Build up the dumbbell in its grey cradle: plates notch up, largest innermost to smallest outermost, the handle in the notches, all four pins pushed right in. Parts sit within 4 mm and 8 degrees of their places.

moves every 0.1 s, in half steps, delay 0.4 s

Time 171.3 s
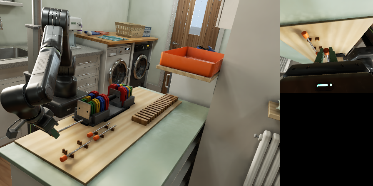C520 R431619437529581550413500549019e415514485

R482498548
R497498531
R505498519
hold
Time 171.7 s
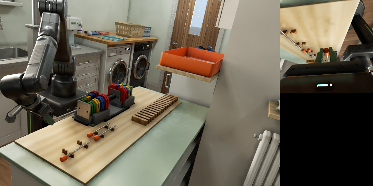C520 R421618456529581551413500549019e410505494

hold
hold
hold
R501508504
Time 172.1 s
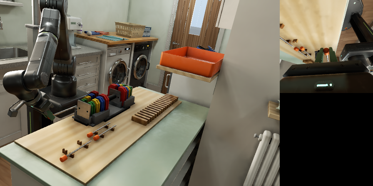C520 R420618462528581551413500549019e410503496

R502516506
R503518507
R504518509
R506512515
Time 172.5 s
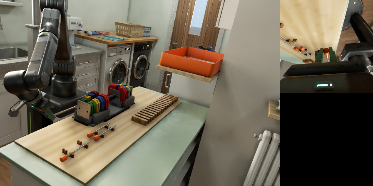C520 R420619462528581551413500549019e411503496

R510504520
R513498523
R515498528
R519498540
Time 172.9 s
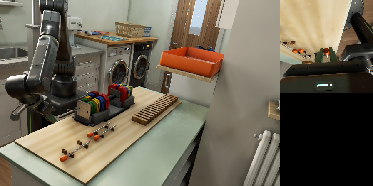C520 R421623464528581551413500549019e411504495

R525498548
R529498555
R530498557
R530498557
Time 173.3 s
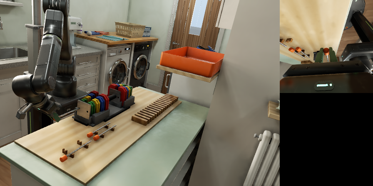C520 R424623470528581551413500549019e413502498

R530498557
R530498557
R529498555
R523498545
